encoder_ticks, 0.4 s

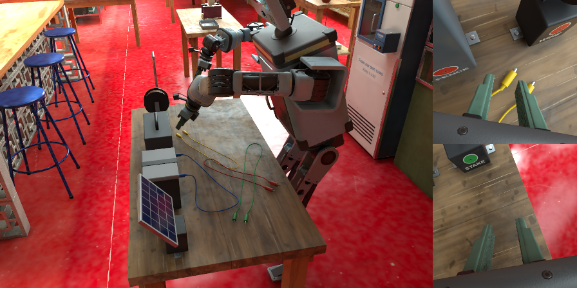R joints 133 101 -117 132 -112 71 -136, 378 -457 169, 42 -6 -90, -15 -99 -1, 30. L joints 115 -5 -121 86 63 -45 76, 505 -133 76, 44 -30 -85, -57 -82 -1, 30. Torso joints 465. Base. Camera 610 1381 903, -15 -84 -53, -98 19 -3
3562,3199,720,3553,771,2861,496,30,3360,1986,675,3028,2762,1533,2910,30,465,0,0,2048

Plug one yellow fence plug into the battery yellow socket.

3562,3199,720,3553,771,2861,496,30,3340,1979,667,3006,2765,1573,2845,30,465,0,0,2048
